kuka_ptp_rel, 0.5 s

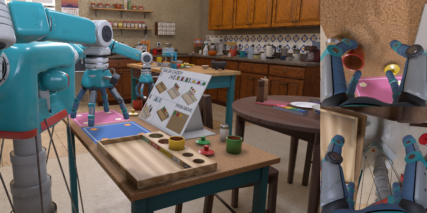R joints 96 78 -76 129 -73 85 71, 353 -249 986, 1 1 -100, -100 0 -1, 126, tips 0 -73 123, 72 0 123, 0 72 123, -72 0 123. L joints 52 102 -72 78 -71 71 -30, 357 673 873, -1 0 -100, 96 -28 -1, 81, tips 0 48 123, 47 0 123, 0 -47 123, -47 0 123. Torso joints 384. Base. Camera 582 -1018 1183, -8 97 -21, 100 9 1

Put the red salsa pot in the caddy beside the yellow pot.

L: PTP_REL {A1 -2.46, A2 5.84, A3 -0.89, A4 1.76, A5 3.51, A6 -1.29, A7 4.61}
L: GRIP(81.8)
